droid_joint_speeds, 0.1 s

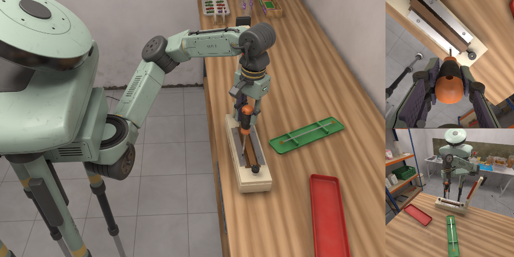R joints -69 112 60 101 -120 -113 -88, 625 85 243, 0 0 -100, 68 -73 0, 31. Torso joints 603. Base. Camera 443 -657 889, 2 73 -68, 100 -4 -1

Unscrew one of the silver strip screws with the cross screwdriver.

[0.03, -0.01, 0.02, -0.01, 0.01, 0.00, 2.08, 0.82, 0.003, 0.000, 0.000, 0.00]
